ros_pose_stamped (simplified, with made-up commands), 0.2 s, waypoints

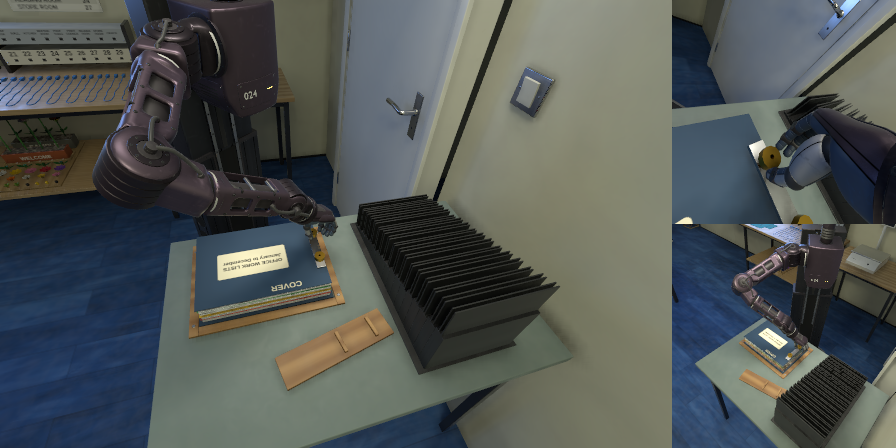R 361 -74 84, 0 0 -100, 14 99 0, 23, tips 12 21 105, 18 57 106, 3 56 105, -10 56 102, -23 58 92. Base. Camera 704 -518 660, -39 61 -70, 81 59 6
pose: {position: {x: 0.3614, y: -0.0739, z: 0.0837}, orientation: {x: -0.068, y: -0.998, z: -0.001, w: 0.000}}
gripper: {position: 0.0226}
thumb: {thumb_x: 0.0124, thumb_y: 0.0214, thumb_z: 0.1050}
index: {index_x: 0.0177, index_y: 0.0568, index_z: 0.1057}
middle: {middle_x: 0.0033, middle_y: 0.0564, middle_z: 0.1052}
ring: {ring_x: -0.0104, ring_y: 0.0564, ring_z: 0.1023}
little: {little_x: -0.0235, little_y: 0.0585, little_z: 0.0918}
base: {forward: 0.0000, left: 0.0000, turn_left: 0.000}

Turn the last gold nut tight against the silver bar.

pose: {position: {x: 0.3258, y: -0.0748, z: 0.0842}, orientation: {x: -0.069, y: -0.998, z: -0.002, w: 0.000}}
gripper: {position: 0.0221}
thumb: {thumb_x: 0.0133, thumb_y: 0.0215, thumb_z: 0.1048}
index: {index_x: 0.0177, index_y: 0.0567, index_z: 0.1051}
middle: {middle_x: 0.0037, middle_y: 0.0571, middle_z: 0.1051}
ring: {ring_x: -0.0104, ring_y: 0.0568, ring_z: 0.1024}
little: {little_x: -0.0234, little_y: 0.0579, little_z: 0.0918}
base: {forward: 0.0000, left: 0.0002, turn_left: 0.001}
